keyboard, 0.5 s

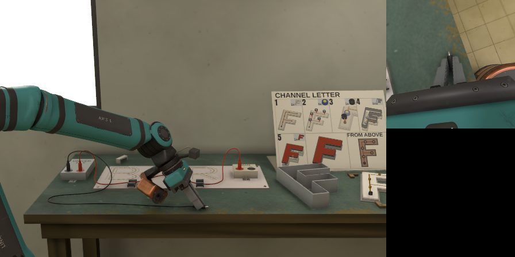R 13 521 1208, 57 82 -8, -14 0 -99, 11. Camera 533, 0 24 97, 100 0 0

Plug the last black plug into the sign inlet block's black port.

> d19 r46 w22 i4 e10 j16 x11
